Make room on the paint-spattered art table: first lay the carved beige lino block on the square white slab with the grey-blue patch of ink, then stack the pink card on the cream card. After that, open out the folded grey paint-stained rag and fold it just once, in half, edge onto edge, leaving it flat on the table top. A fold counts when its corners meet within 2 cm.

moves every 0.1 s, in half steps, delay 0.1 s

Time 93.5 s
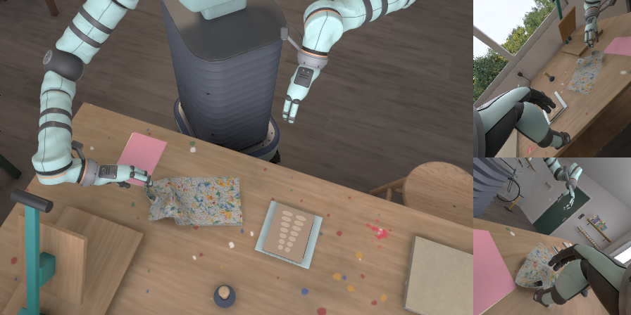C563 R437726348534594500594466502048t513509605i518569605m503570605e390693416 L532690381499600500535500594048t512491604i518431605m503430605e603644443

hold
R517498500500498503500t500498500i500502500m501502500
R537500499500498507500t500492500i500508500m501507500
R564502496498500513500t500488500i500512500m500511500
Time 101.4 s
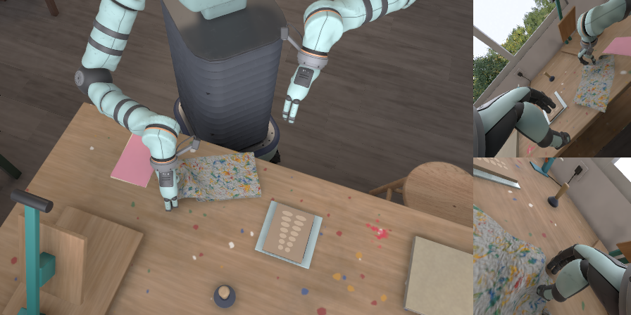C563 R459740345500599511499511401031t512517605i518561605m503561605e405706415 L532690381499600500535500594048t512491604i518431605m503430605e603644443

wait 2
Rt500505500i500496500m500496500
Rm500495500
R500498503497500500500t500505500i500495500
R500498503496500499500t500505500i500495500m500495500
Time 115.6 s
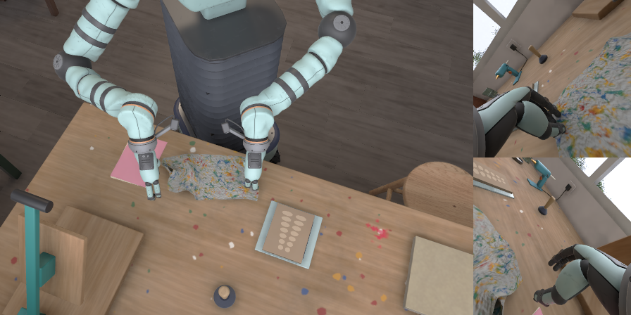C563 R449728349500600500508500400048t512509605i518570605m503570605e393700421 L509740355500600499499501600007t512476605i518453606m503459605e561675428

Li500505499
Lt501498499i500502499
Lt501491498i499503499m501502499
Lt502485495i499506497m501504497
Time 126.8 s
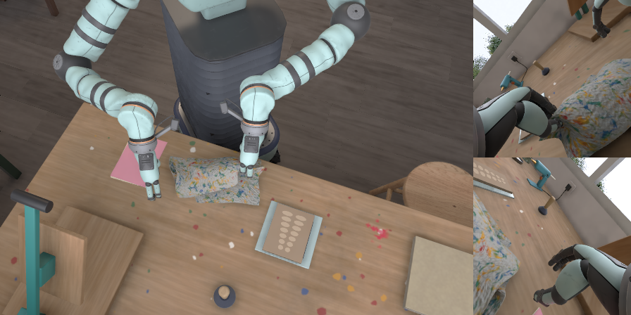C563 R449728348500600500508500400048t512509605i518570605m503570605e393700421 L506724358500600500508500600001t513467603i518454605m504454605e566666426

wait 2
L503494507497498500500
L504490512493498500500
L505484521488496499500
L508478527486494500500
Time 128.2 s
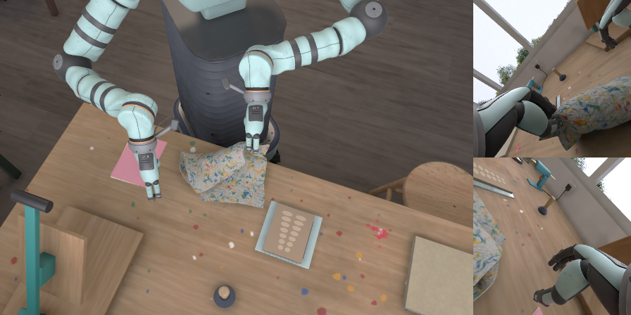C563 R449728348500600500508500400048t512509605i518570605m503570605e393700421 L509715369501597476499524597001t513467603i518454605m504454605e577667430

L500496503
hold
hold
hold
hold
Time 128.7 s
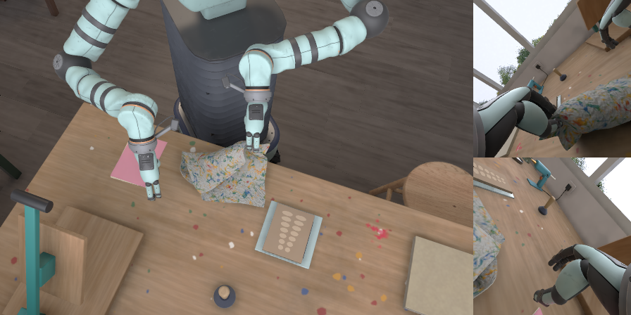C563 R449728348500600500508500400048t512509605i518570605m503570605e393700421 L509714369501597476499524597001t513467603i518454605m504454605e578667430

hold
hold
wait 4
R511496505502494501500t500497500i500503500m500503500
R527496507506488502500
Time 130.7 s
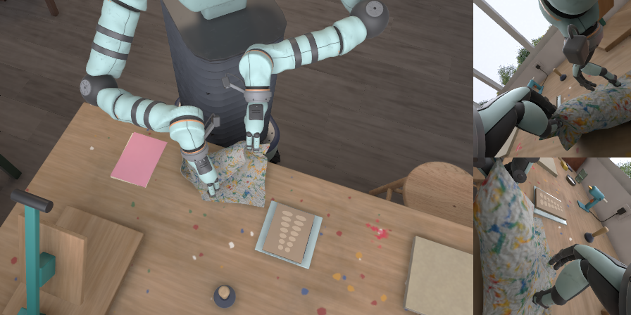C563 R480734355490598519544521413054t512506605i518573605m503572605e412702404 L509714369501597476499524597001t513467603i518454605m504454605e577667430

R502512504
R500506503
hold
hold
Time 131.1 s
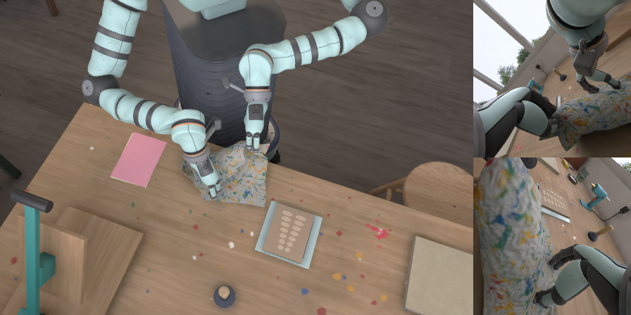C563 R481738355490598519544521413054t512506605i518573605m503572605e412703406 L509714369501597476499524597001t513467603i518454605m504454605e577667430

hold
hold
R503494502503500502500
R508494503509500504500
R514494505514500507500
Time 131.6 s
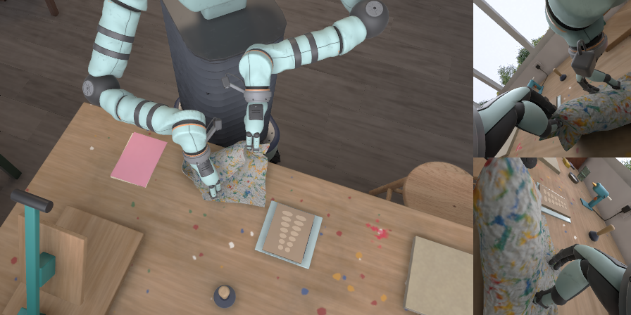C563 R481738355489597521544523413054t512506605i518573605m503572605e413703405 L509714369501597476499524597001t513467603i518454605m504454605e577667430

R515492506518500510500
R511492508514500507500
R504494512508500503500
R496496517
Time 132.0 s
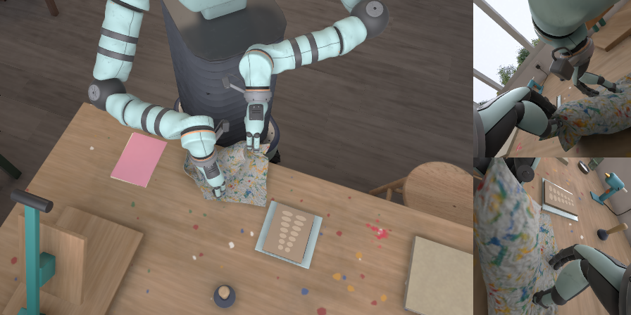C563 R484737357484594531542535416054t512506605i518573605m503572605e417701400 L509715369501597476499524597001t513467603i518454605m504454605e577667430

R493496517
R491496516
R491496513
R490494510
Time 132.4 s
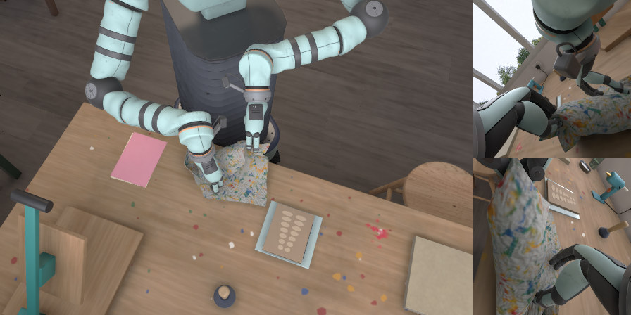C563 R482737360484594532542535417054t512506605i518573605m503572605e415701402 L509714369501597476499524597001t513467603i518454605m504454605e577667430

R488492506
R484492501
R484492499e495502504
R488494499
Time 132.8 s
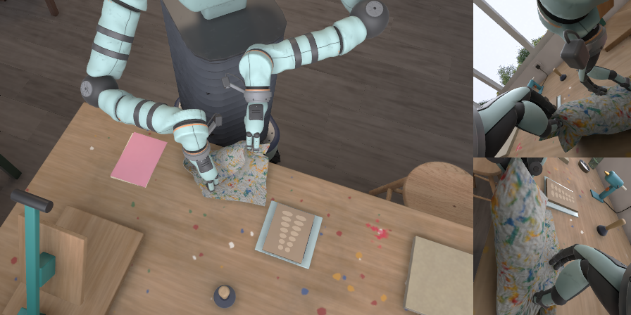C563 R479736360484594532542535417054t512506605i518573605m503573605e413700402 L509714369501597476499524597001t513467603i518454605m504454605e577667430

R493494500
hold
hold
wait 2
R503496502496498499500
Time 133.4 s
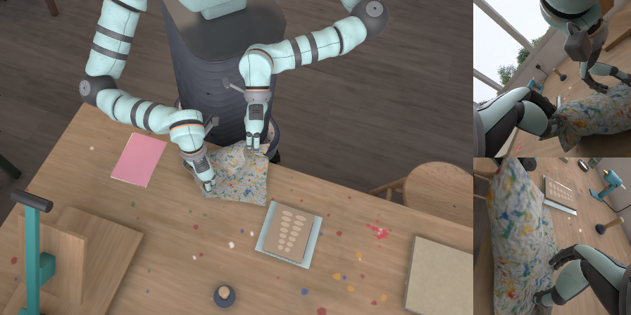C563 R477736360484594532542535417054t512506605i518573605m503573605e412701403 L509714369501597476499524597001t513467603i518454605m504454605e577667430

R505494503491494496500
R507496505489490495500
R508498506487490494500
R509502504490494493500
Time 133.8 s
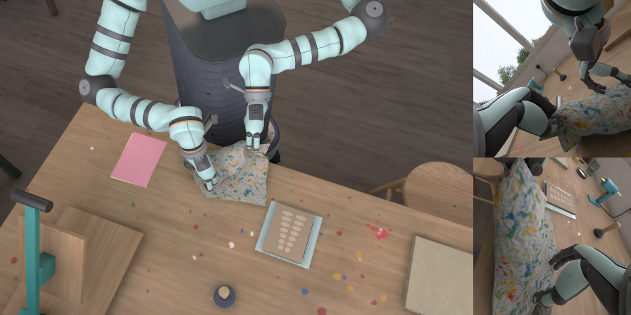C563 R478735360485595526547530417054t512506605i518573605m503573605e411702405 L509714369501597476499524597001t513467603i518454605m504454605e577667430

R509506504492498494500
R505510506489500495500
R503510507484500491500
R498508506481500489500
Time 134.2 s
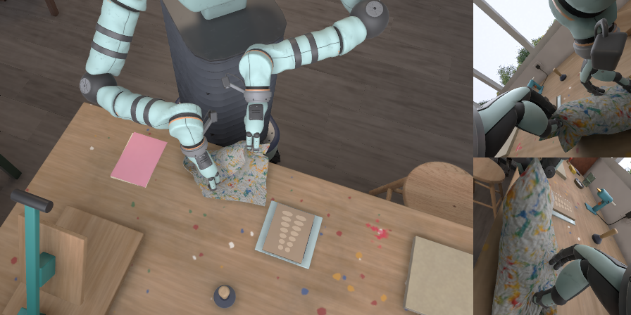C563 R480738360489598518550521416054t512506605i518573605m503573605e410704408 L509714369501597476499524597001t513467603i518454605m504454605e577667430

R498506506482500490500
R498504506487500491500
R499502504490500493500
hold
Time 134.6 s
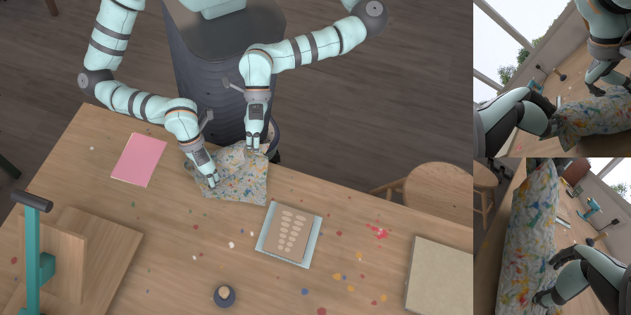C563 R480739361497600506551506414054t512506605i518573605m503573605e406707415 L509714369501597476499524597001t513467603i518454605m504454605e577667430

R500500503498500499500
R500498503
hold
hold
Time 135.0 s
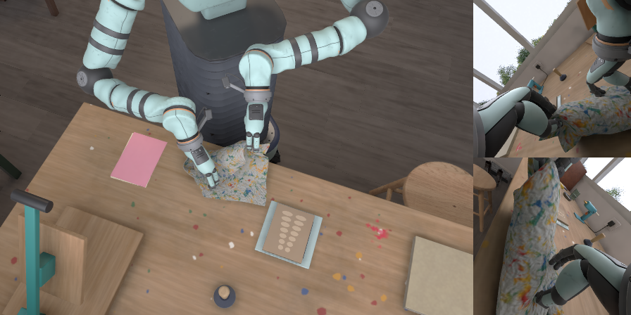C563 R480740361499600503551503414054t512506605i518573605m503572605e405707417 L509714369501597476499524597001t513467603i518454605m504454605e577667430

Rt500503500i500497500m500497500
Rt500509500i500491500m500491500
R500500503t500512500i500488500m500488500
Rt500511500i500488500m500488500
Rt500510500i500489500m500489500
Rt500503500i500494500m500495500
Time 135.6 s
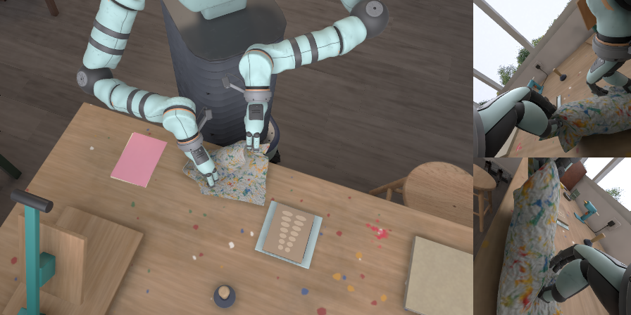C563 R480740361499600503551503414034t512516605i518563606m503563605e405707417 L509714369501597476499524597001t513467603i518454605m504454605e577667430

Rt500504500i500497500m500495500
Rt500504499i499494499m500498499
Rt501511498i499490498m500496499
Rt501518495i499486496m500494498
Rt502519495i500487496m500493498
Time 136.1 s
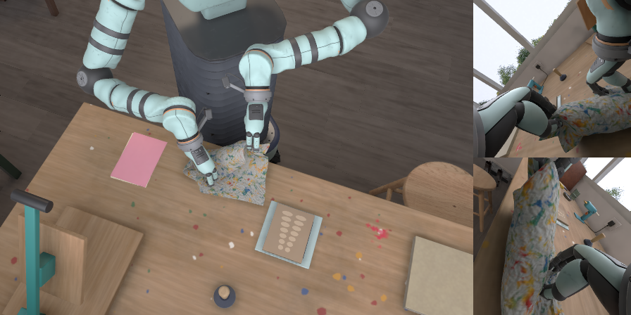C563 R480740361499600503551503414027t513518605i517557606m503557605e405707417 L509714369501597476499524597001t513467603i518454605m504454605e577667430

hold
hold
Rt501514496
Ri499491498m500496499
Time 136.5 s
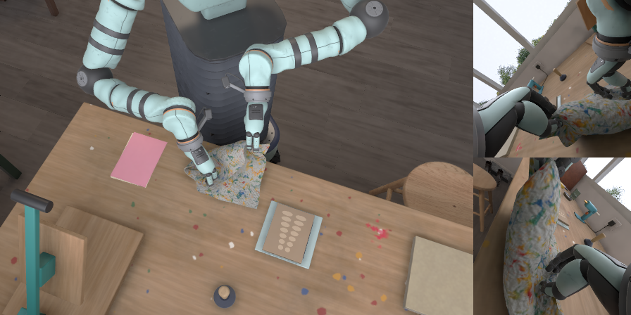C563 R480740361499600503551503414016t513524604i518552604m503553604e405707417 L509714369501597476499524597001t513467603i518454605m504454605e577667430

Rt501514496
hold
Rt501512497i500492498
Rt501508498i500494498
Rt501506499i500496499m500499500
Rt501504499i500497499m500500501
Rt501503500i500498500
Rt501502500
Rt501501500
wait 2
R502496501i500499500
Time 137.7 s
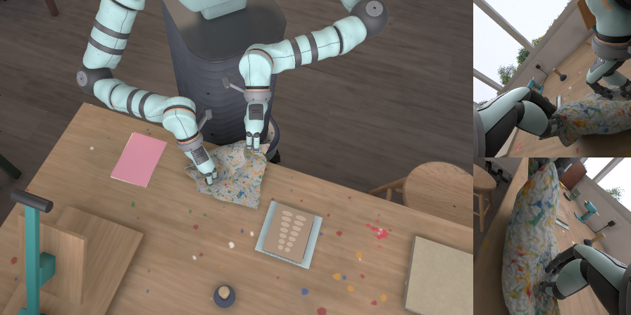C563 R480740361499600503551503414015t512524604i518552605m503552605e405707417 L509714369501597476499524597001t513467603i518454605m504454605e577667430

R500488500t501501500m500501500 L500494503
R500478500t500496501i500505501m500507501 L502488501
R497472500t500487501i500515501m500516501 L502484501
R497472498t500482500i500521500m500518500 L502478501499498502500
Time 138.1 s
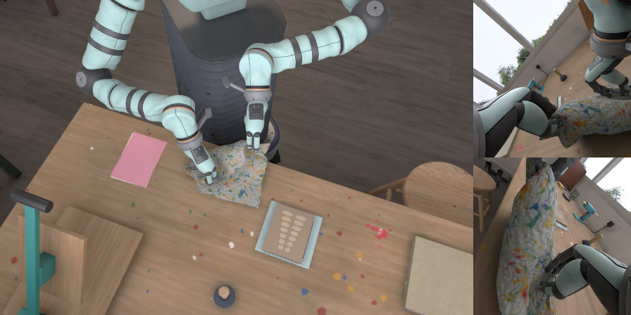C563 R479737360499600503551503414020t512522605i518554606m503555606e405707416 L509713369501597476499524597001t513467603i518454605m504454605e578667430

R496474495502498501500t500485500m500515499 L501472498
R493476493 L502470497500498500500
R492478490502498501500 L504472498
R494478491502498501500 L504470498500498500500
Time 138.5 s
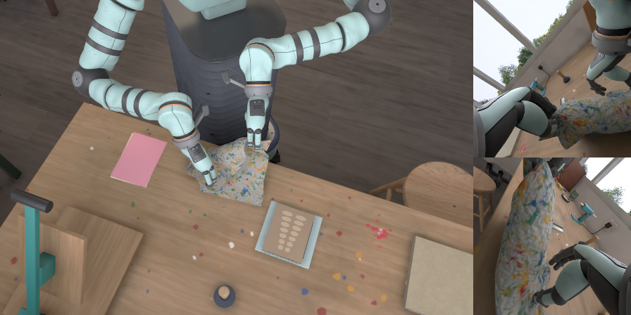C563 R478731358498600504552505415055t512505605i518573606m503573605e404703412 L509707368501597476498524597001t513467603i518454605m504454605e578664429

R493478493502498501500 L503468495
R493478493502498501500 L502470497500498500500
R495482494502498501500 L504474498
R498486496 L503480500498498499500
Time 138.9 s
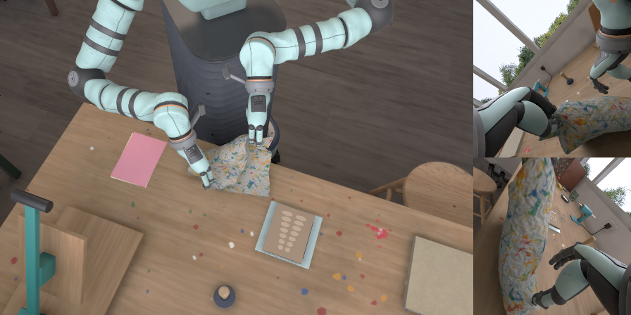C563 R476728356497600506554506416056t512505605i518573606m503573605e403701410 L510702367501597476496524597001t513467603i518454605m504454605e578661429

R500488497 L502486501e498488496
L502492501
R499496502
L500496503
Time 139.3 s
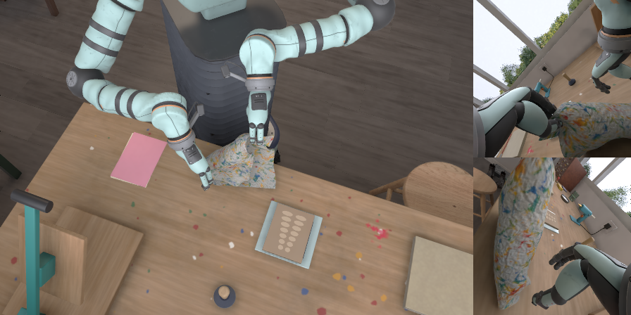C563 R476727355497600506554507416056t512505605i518573606m503573605e403700409 L510700366502597475496525597001t513467603i518454605m504454605e578659428

hold
hold
hold
hold
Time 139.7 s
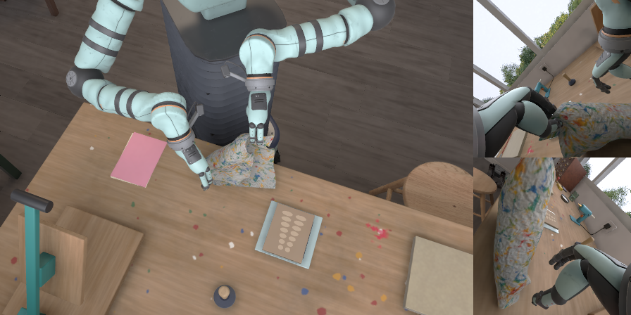C563 R476727355497600506554506416056t512505605i518573606m503573605e403700409 L510700366502597475496525597001t513467603i518454605m504454605e578659428

hold
hold
hold
hold
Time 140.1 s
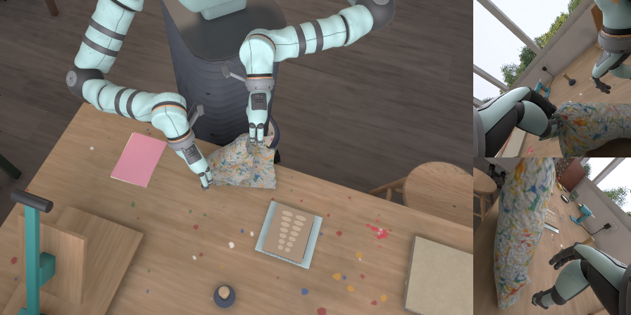C563 R476727355497600506554506416056t512505605i518573606m503573605e403700409 L510700366502597475496525597001t513467603i518454605m504454605e578659428

hold
hold
hold
hold
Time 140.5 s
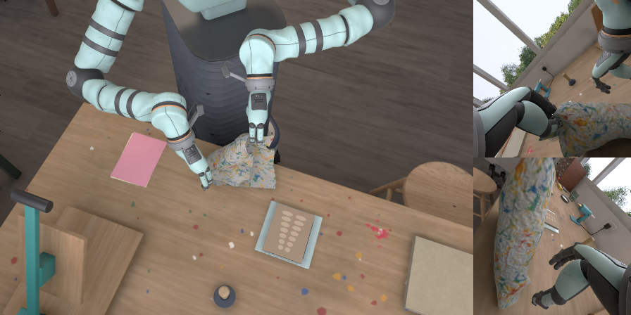C563 R476727355497600506554506416056t512505605i518573606m503573605e403700409 L510700366502597475496525597001t513467603i518454605m504454605e578659428

hold
hold
hold
hold
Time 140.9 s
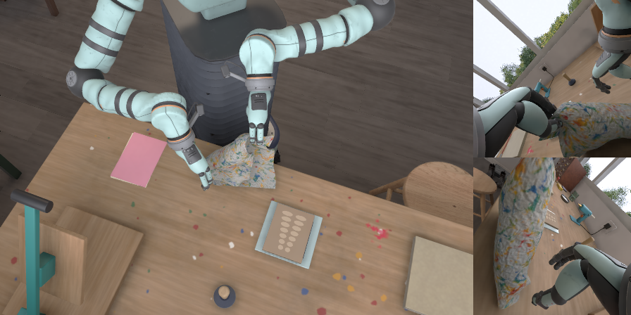C563 R476727355497600506554506416056t512505605i518573606m503573605e403700409 L510700366502597475496525597001t513467603i518454605m504454605e578659428

R500492500501500498500 L499486502498502499500
R497486498503500492500 L496474502496504495500
R491478496503502485500 L494460501495506489500
R486474493503504478500 L492446501493508485500
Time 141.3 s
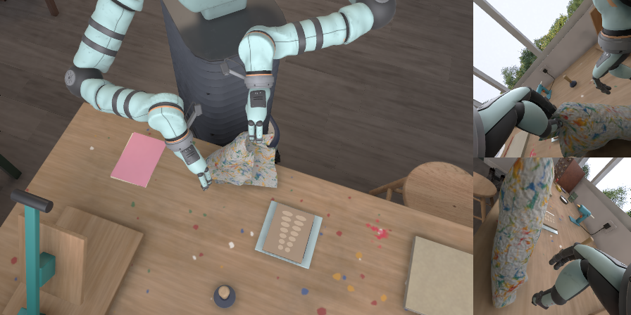C563 R475725355501600507554506416056t512505605i518573606m503573605e402700409 L509697366504596474498526596001t513467603i518454605m504454605e577657428

R485472490505504475500e486502520 L490436500493510483500
R485468490507504473500 L490432500491510482500
R485468490505504472500 L492432501490512483500
R487470491505504472500 L492432501490512483500
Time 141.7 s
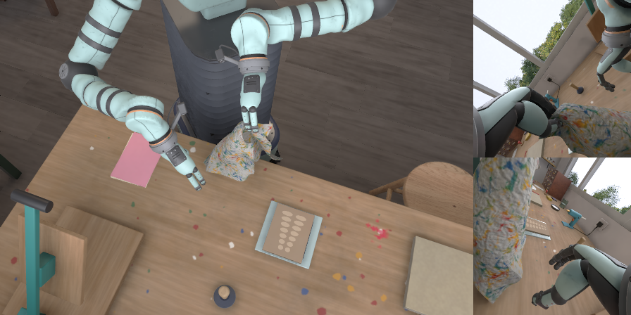C563 R473719352521597511552499414056t512505605i518573606m503573605e398699413 L507683365514593467510532594001t513467603i518454605m504454605e575649426

R490468490506504470500 L494432501490510483500
R491466492506504470500 L498432503490510483500e494454501
R493466493507502469500 L499432504490510486500e498452503
R493466495508502467500 L499432504489510488500
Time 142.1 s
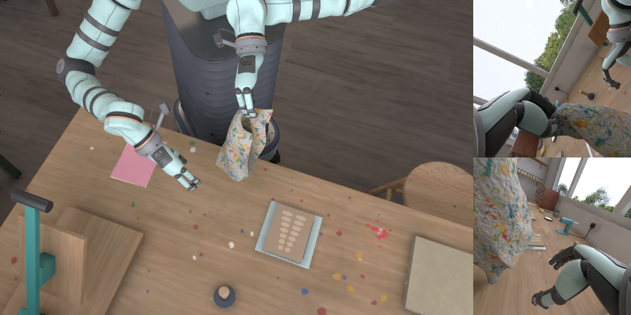C563 R471712350543589515548491413056t512505605i518573606m503573605e396699416 L506668365523588459522537590000t513467603i518454605m504454605e573639426

R493466495508502467500 L500432503489510488500
R495468494507502469500 L501432506491510489500
R496468495507502469500e514516507 L501434506491510489500
R495470497508502471500e515518506 L499440504491508489500
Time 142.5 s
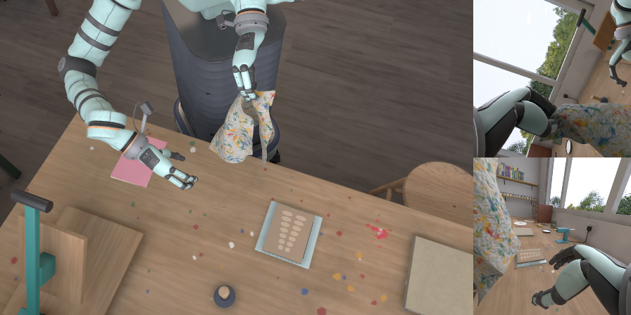C563 R470705348564574520544486411056t512505605i518573606m503573605e396701419 L506654365527582450532541585000t514467603i518454605m504454605e574630427

R497478498505500479500e510512502 L499454504492506490500
R500486500502500487500 L500470503495504494500
R500490500500500493500 L502484504
L502494504
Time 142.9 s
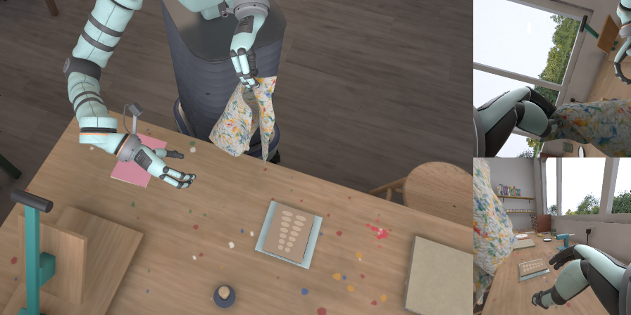C563 R470701347574564522541482411056t512505605i518573606m503573605e398704420 L506645365530578445538542582000t514467603i518454605m504454605e574625429

hold
hold
hold
hold
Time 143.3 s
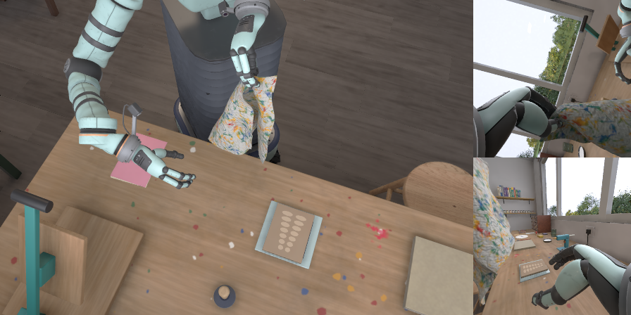C563 R470701347574563522541482411056t512505605i518573606m503573605e398704420 L506645365530578445538543582000t514467603i518454605m504454605e574625429

hold
hold
hold
hold
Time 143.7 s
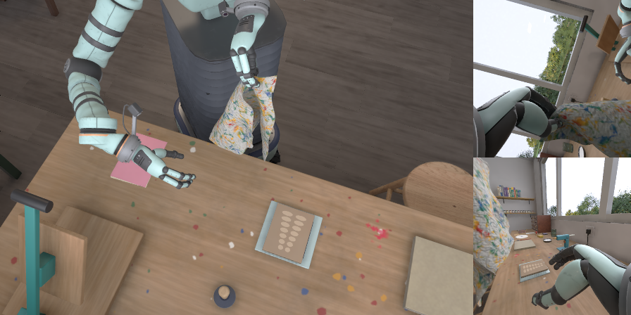C563 R470701347574563522541482411056t512505605i518573606m503573605e398704420 L506645365530578445538543582000t514467603i518454605m504454605e574625429

L500496503500502500500
hold
L502496504
hold
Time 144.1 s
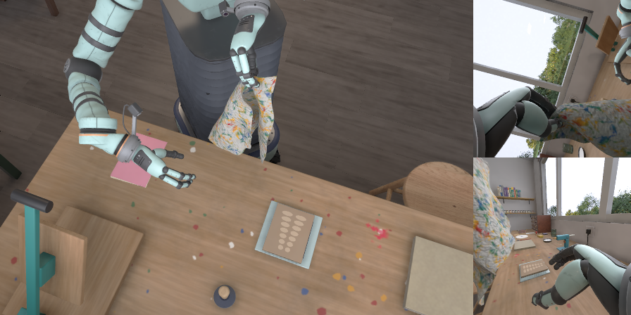C563 R470701347574563522541482411056t512505605i518573606m503573605e398704420 L506645364530578445539542582000t514467603i518454605m504454605e574625429

hold
hold
hold
hold
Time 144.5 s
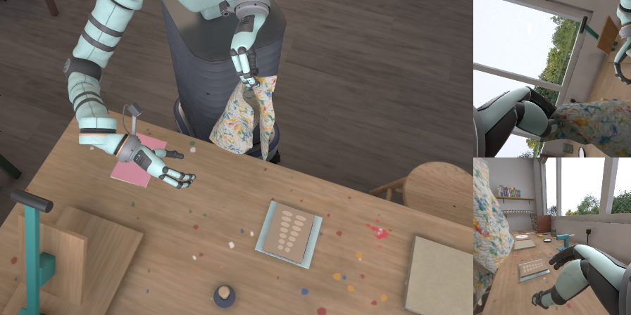C563 R470701347574563522541482411056t512505605i518573606m503573605e398704420 L506645365530578445539542582000t514467603i518454605m504454605e574625429

hold
hold
hold
hold
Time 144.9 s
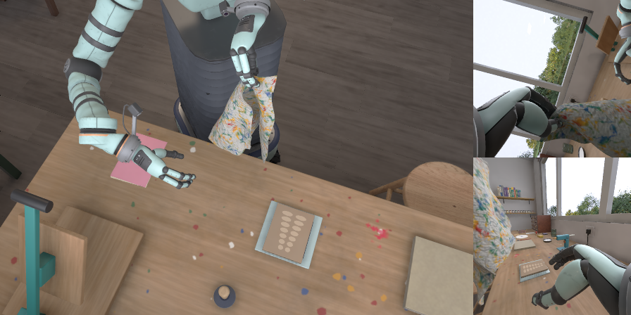C563 R470701347574563522541482411056t512505605i518573606m503573605e398704420 L506645365530578445539542582000t514467603i518454605m504454605e574625429

hold
hold
hold
hold
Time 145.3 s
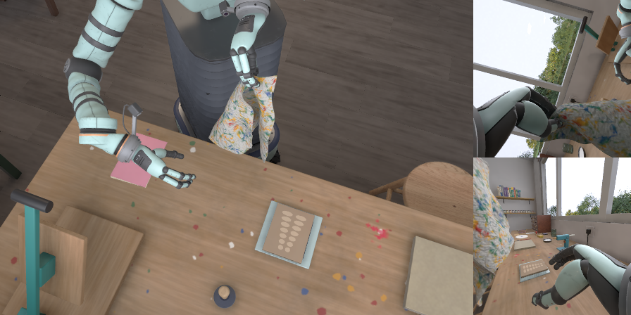C563 R470701347574563522541482411056t512505605i518573606m503573605e398704420 L506645365530578445539542582000t514467603i518454605m504454605e574625429

hold
hold
hold
hold
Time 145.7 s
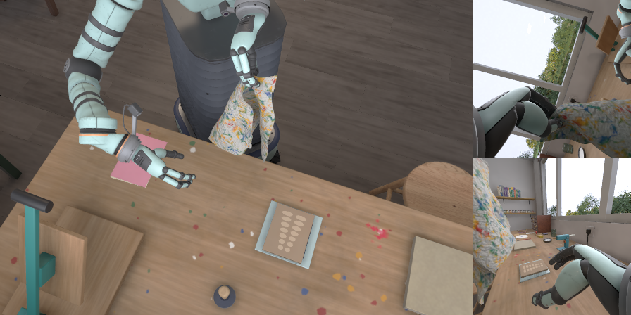C563 R470701347574563522541482411056t512505605i518573606m503573605e398704420 L506645365530578445539542582000t514467603i518454605m504454605e574625429

hold
L502496504500504500500
L503496502500512500500
L506498502500522500500
L509498501500528500500
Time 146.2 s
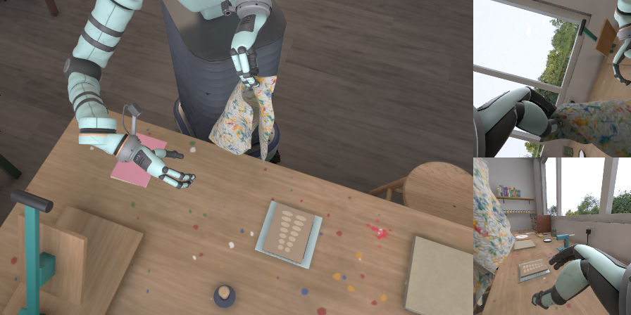C563 R469701347574563522541482411056t512505605i518573606m503573605e398704420 L506645364526578444544542579000t514467603i518454605m504454605e578627430

L512496501499534502500
L512498501500536500500
L510498500500536500500
L509498501502536501500
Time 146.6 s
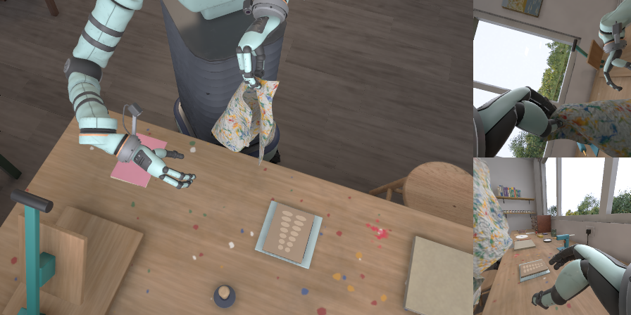C563 R470701347574563522541482411056t512505605i518573606m503573605e398704420 L508645364513578439561542567000t514467603i518454605m504454605e585631432

L509496501500536500500
L510496500499536502500
L510498500500536500500
L510498500500536500500
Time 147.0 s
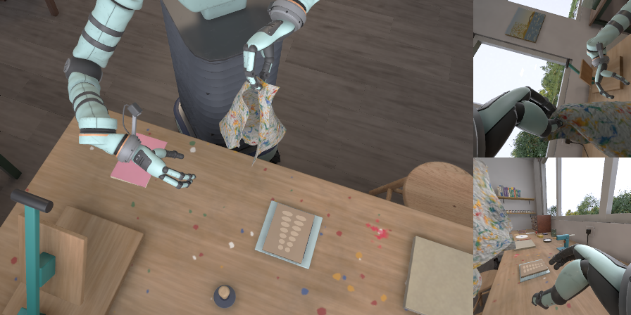C563 R469701347574563522541482411056t512505605i518573606m503573605e398704420 L509645363496578438577542548000t514467603i518454605m504454605e593634436

L510498500500536500500
L511496498500536500500
L509496497500536500500
L508498499500538500500
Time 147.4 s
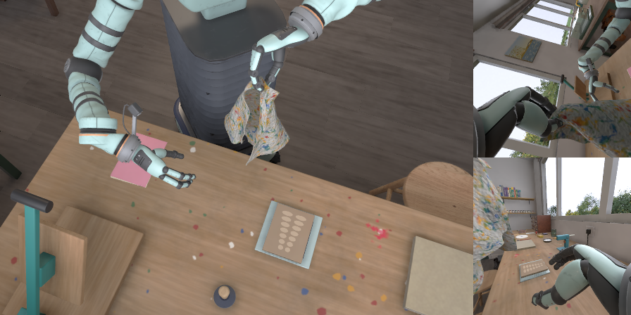C563 R470701347574563522541482411056t512505605i518573606m503573605e398704420 L511645362479579442587542526000t514467603i518454605m504454605e596636438

L507496500499536502500
L507496500499532502500
L506496502498526499500
L503498502498516499500
